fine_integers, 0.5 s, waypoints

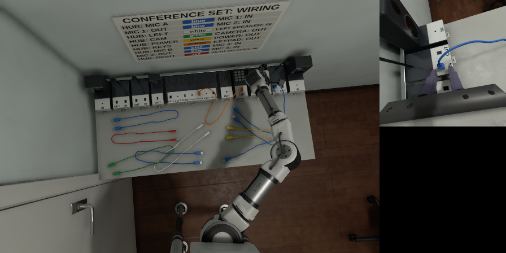R 868 -277 62, 11 -57 -82, -99 -13 -4, 28. Base. Camera 489 109 1319, 13 1 -99, 4 -100 0
86847,-27667,6238,20082,-17813,6781,2800,0,0,0

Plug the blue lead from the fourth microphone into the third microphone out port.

82891,-24603,12925,21029,-18238,5310,2800,17,-7,-1
